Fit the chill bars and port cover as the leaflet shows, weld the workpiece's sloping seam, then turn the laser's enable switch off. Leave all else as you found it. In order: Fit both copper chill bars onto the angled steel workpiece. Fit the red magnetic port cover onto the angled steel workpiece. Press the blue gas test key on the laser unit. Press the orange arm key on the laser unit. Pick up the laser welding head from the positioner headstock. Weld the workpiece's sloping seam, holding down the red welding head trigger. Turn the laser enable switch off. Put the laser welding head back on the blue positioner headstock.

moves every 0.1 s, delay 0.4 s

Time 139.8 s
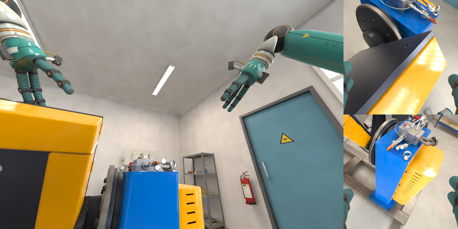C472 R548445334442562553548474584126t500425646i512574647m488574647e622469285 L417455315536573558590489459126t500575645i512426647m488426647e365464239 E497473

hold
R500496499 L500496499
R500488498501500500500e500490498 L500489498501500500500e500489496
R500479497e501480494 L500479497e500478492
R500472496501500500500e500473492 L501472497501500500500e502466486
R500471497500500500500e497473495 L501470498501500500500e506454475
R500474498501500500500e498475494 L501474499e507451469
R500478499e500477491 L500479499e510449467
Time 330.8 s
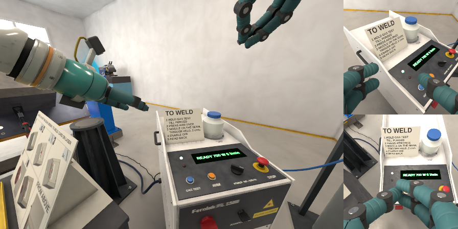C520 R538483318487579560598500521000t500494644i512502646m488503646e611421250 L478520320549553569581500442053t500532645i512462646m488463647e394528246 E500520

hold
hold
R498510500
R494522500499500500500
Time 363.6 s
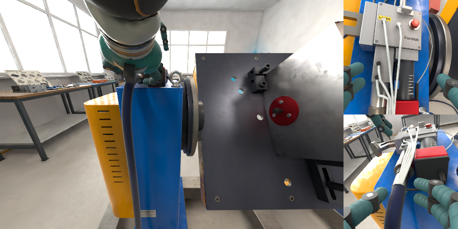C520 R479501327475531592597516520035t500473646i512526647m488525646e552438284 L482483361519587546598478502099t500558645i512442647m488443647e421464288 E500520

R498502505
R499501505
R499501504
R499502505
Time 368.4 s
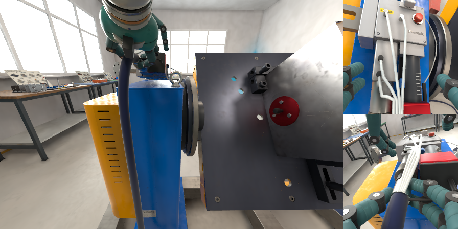C520 R477491334476532592596517520015t500483644i512518646m488513646e555433282 L482484361519587546598478501099t500558645i512442647m488443647e421463287 E500520

hold
hold
hold
hold
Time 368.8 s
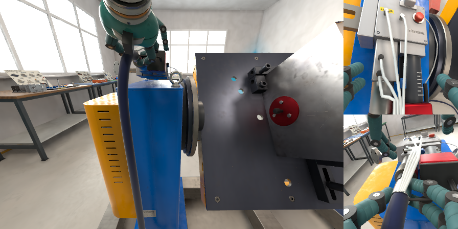C520 R477490334475532592596517520015t500483645i512518646m488513646e555432282 L482484361519587546598478502099t500558645i512442647m488443647e421463287 E500520

hold
L500503502498500500500
L501507505497500500500
L502511509495501500500
L502513512493501500500
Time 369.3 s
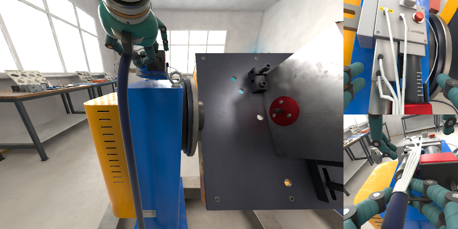C520 R477490334475531592596517520015t500483645i512518646m488513646e555432282 L482484361519587546598478502099t500558645i512442647m488443647e421464287 E500520

L502514512493501500500
L502514510494501500500
L501514506496500500500
L500514501
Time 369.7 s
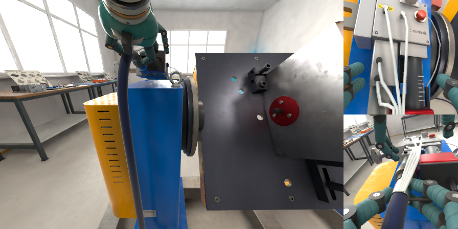C520 R477490334476532592596517520015t500483645i512518646m488513646e555432282 L482487363519589541598478502099t500558645i512442647m488443647e424464288 E500520

L500514498
L500513497
L500513497
L500514498
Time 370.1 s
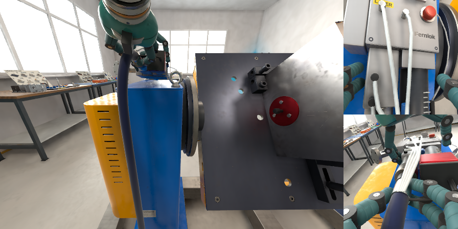C520 R477490334476532592596517520015t500483645i512518646m488513646e555432282 L483493368520593532598478503099t500558645i512442647m488443647e432463289 E500520

L500511498
L500508498
hold
hold
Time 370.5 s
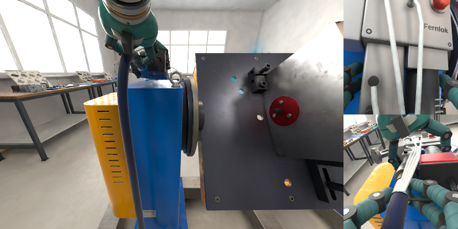C520 R477490334475532592596517520015t500483645i512518646m488513646e555432282 L483499367520593532598478503099t500558645i512442647m488443647e430467290 E500520

hold
Lt500498500i500505500m500505500
hold
Li500505500m500505500
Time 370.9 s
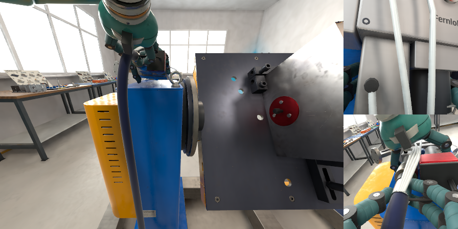C520 R477490334475532592596517520015t500483645i512518646m488513646e555432282 L483503367520593532598478503100t500560645i512442647m488443647e429469289 E500520

Li500505500m500505500
Li500505500m500505500
Li500505500m500505500
Li500505500m500505500
Lt500499501i500505500m500505500
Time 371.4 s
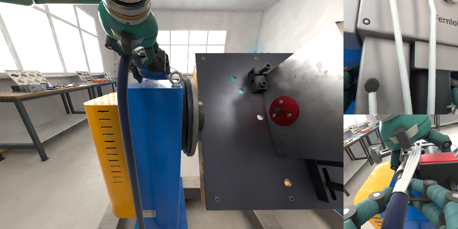C520 R477490334475532592596517520015t500483645i512518646m488513646e555432282 L483503367520593532598478503094t500559645i512447646m488448647e429469289 E500520

Li500505500m500505500
Li500505500m500505500
L499500499i500505500m500505500
Li500505500m500505500
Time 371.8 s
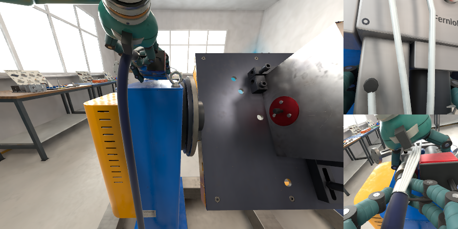C520 R477490334475532592596517520015t500483645i512518646m488513646e555432282 L483503367520593532598478503089t500560645i512453646m488454647e429469289 E500520

Li500505500m500505500
Li500505500m500505500
Li500505500m500505500
Li500499500m500505500
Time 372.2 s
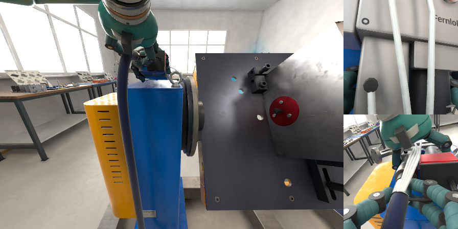C520 R477490334475532592596517520015t500483645i512518646m488513646e555432282 L483503367520593532598478503085t500561645i512459646m488460647e429469289 E500520

Li500499500m500505500
Lt500481500i500507499m500506499
Lt500470499i500517497m500512497
Lt500462497i500523496m500519496
Lt500467498i500523496m500520496
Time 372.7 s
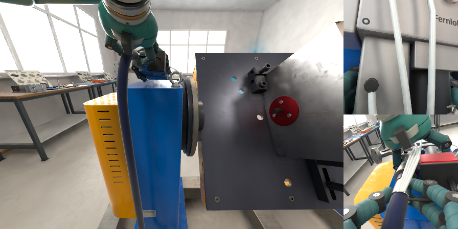C520 R477490334475532592596517520015t500483645i512518646m488513646e555432282 L483503367520593532598478503081t500562645i512462647m488466647e429469289 E500520

hold
hold
R501499499t500520490i500484494m500485493 L498498499
Rt500508496i500494498m500497498 L498496499
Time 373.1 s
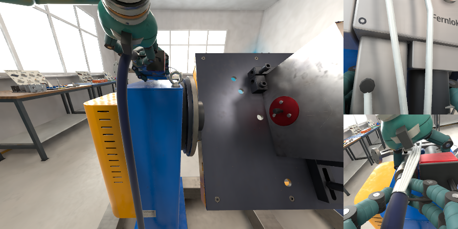C520 R477490334475532592596517520015t500483645i512518646m488513646e555432282 L483503367520593532598478503071t500554645i512464645m488467645e429469289 E500520

Rt500494500i500506500m500510500 L498495499
Rt500489501i500510501m500515501 L499493499
R502499496t500488501i500511501m500514501
R504499493t500492501m500512501
R505497486t500497500i500503500m500510500 L499492499
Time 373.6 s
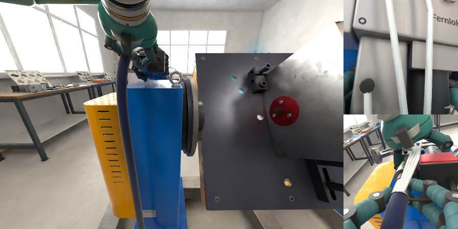C520 R477490334475531592596517520016t500482645i512518646m488513646e555433282 L483503367519593532598478503071t500554645i512464645m488467645e429469289 E500520

R506494480e501488494
R507489473t500501500
R511485469m500501500
R522483471m500497500 Lt500469497i500520497m500518497
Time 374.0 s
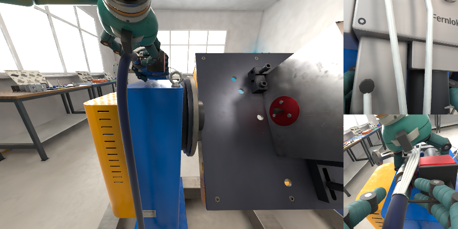C520 R477489333475530592596517521039t500471646i512527647m488527647e556432282 L483503367520593532597478504071t500554645i512464645m488467645e429470289 E500520

R535485477m500495500
R544490486e542488488
R546497495m500497500e544494488
R529500498
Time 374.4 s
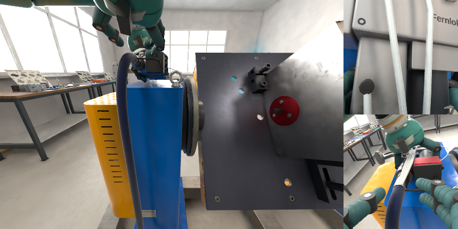C520 R481484323475530592596517521043t500471646i512528647m488533646e558426278 L483504367520592532597478503071t500553645i512464645m488467645e429470289 E500520

R510501499
hold
hold
hold
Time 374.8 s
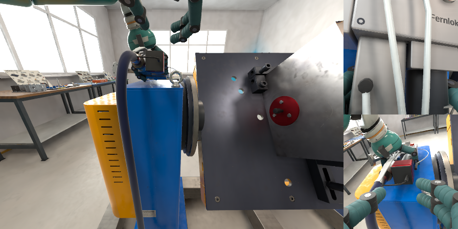C520 R498480317475531592596517521040t500471646i512528647m488529647e574421273 L483503367521592533597477504071t500552644i512463645m488466645e429470289 E500520

hold
R501499497
hold
hold
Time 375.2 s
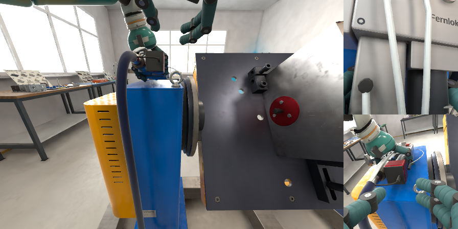C520 R500480317475531592596517521040t500471646i512528647m488528647e577421273 L483503367521592533597477503071t500552644i512463645m488466645e429470289 E500520

hold
L500485496
L500478495
L500473495
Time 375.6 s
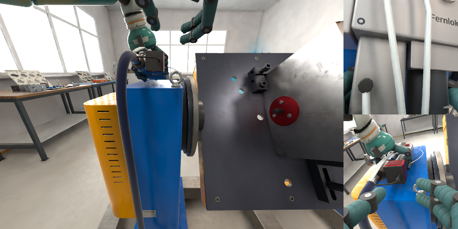C520 R501480316475531592596517521040t500471646i512528647m488528647e577421273 L483503367521592533597477503071t500552644i512463645m488466645e429470289 E500520

L500469493
L500475495501500502500
L500483497
hold
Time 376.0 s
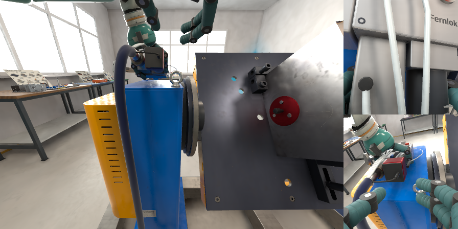C520 R501480316475531592596517521040t500471646i512528647m488528647e577421273 L483500367521592532597477504071t500552644i512463646m488466645e429468289 E500520

hold
hold
hold
L501490496501501502500
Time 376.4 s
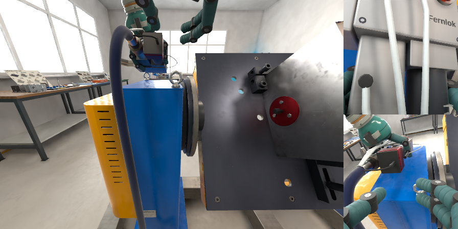C520 R501480316475531592596517521040t500471646i512528647m488528647e577421273 L483494366520592532597477504071t500552644i512462646m488466645e429465289 E500520

L501489496
L501489496
L500489497501500502500
hold
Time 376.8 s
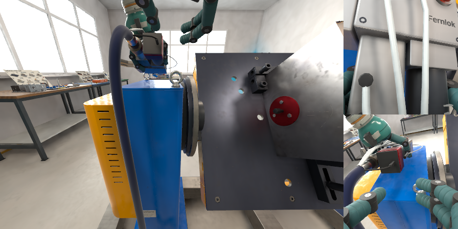C520 R501480316475531592596517521040t500471646i512528647m488528647e577421273 L483494366520592532597477504071t500552644i512462646m488466645e429465289 E500520

hold
hold
hold
R506499500499500499500 L501487497
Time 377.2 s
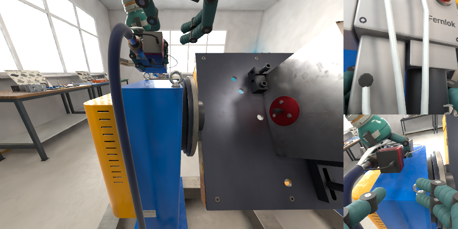C520 R501480316475531592596517521040t500471646i512528647m488528647e577421273 L483494365520593532598478503071t500552644i512462646m488466645e429464289 E500520

R514499502497500498500 L500482495
R522498503495499497500 L500475492
R527498505494499497500 L500471488
R528498506494499497500e534498481 L501468480
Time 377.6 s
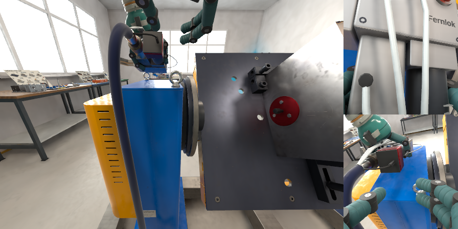C520 R501480316475531592596517521040t500471646i512528647m488528647e577421273 L483494365519593532598478503071t500552644i512462646m488466645e430464289 E500520

R528499506493499496500e533497479 L501467473502500501500
R529498505493499496500e531498478 L500466469
R529498505493499496500e530500478 L501466468
R529499505493499496500e526501478 L505468467502500501500e492494496
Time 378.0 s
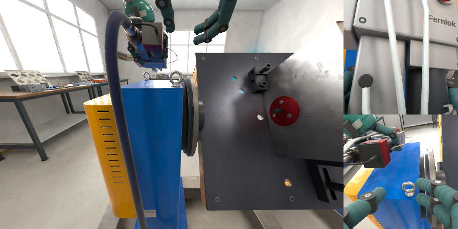C520 R509480319476538589597515520040t500471646i512528647m488528647e589421268 L483488363519593532598478503071t500552644i512462646m488466645e429461289 E500520

R530500505493499496500e524502479 L510472467e496496498
R530501504493499497500e522504480 L514478468501501501500e500494499
R529499503494499497500 L519477469502501501500e500484496
R529499502494499496500 L523480468e502480496
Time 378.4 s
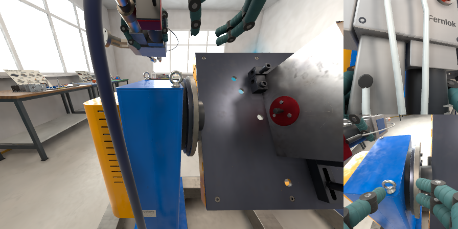C520 R522480322477548584597511521040t500471646i512528647m488528647e602420258 L483477352520592534597478504071t500552644i512462646m488466645e423458287 E500520

R530501501493500496500 L525484468501500501500e506484498
R530501501493499496500 L526485469502500501500e509485498
R529500502493499496500 L527484469e509479496
R529500501493499496500 L527484469502500501500e511479496
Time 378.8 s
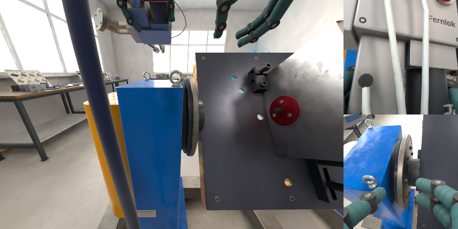C520 R535480324478558578597508521040t500471646i512528647m488528647e612421249 L489469339521591536597477502071t500552644i512462646m488466645e421456286 E500520

R530501500494499496500 L526485469e514484498
R530500501494499496500 L526484468502501501500e517486499
R529501502493499496500e511513493 L526485468e518485498
R529501502493499496500 L526485469502500501500e517477494
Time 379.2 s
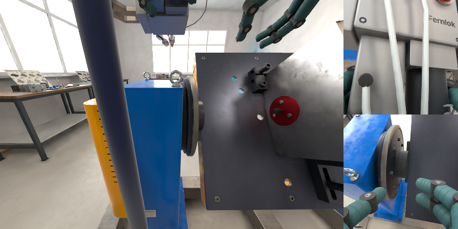C520 R548481325480567571597505522040t500471646i512528647m488528647e619424242 L500466326521590538597476502071t500552644i512462646m488466645e425449286 E500520

R529501501494500496500 L525485470e516475492
R523500501495500497500 L521486474501500501500e515480493
R516500500496499498500 L514489481501500501500e511488496
R508499500 L506491490e505494498
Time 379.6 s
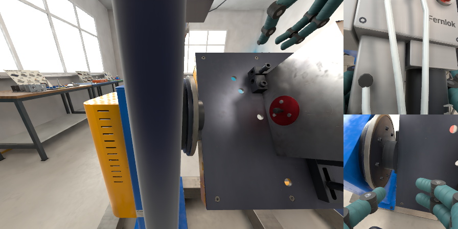C520 R561482326483575564597502523040t500471646i512528647m488528647e624428237 L512463314522589540597475501071t500552644i512462646m488465645e432444286 E500520

R502499500 Le501496498
hold
hold
hold
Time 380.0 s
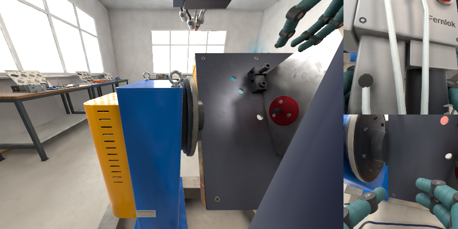C520 R571483327485581557597500524040t500471646i512528647m488528647e626430235 L521461304523588541597475501071t500552644i512462646m488465645e438437284 E500520

hold
hold
L499494498
hold
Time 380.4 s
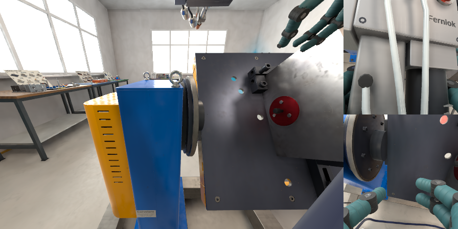C520 R572483327486581557597500524040t500471646i512528647m488528647e626430235 L522460303523588541597475501071t500552644i512462646m488465645e439437284 E500520

L499494497
hold
hold
hold
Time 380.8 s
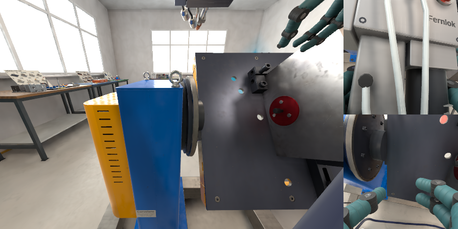C520 R572483327486581557597500524040t500471646i512528647m488528647e626430235 L522461304523588541597475501071t500552644i512462646m488465645e439437284 E500520

hold
R500500498499502501500
R500501497498505504500
R500502496496508507500
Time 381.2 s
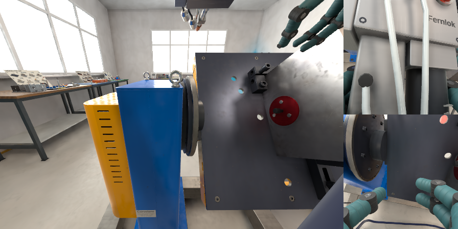C520 R572483327486581557597500524040t500471646i512528647m488528647e626430235 L522461303523588541597475501071t500552644i512462646m488465645e439437284 E500520

R500503495493511510500
R499505493491515513500
R498506492489518516500
R497505491487522518500
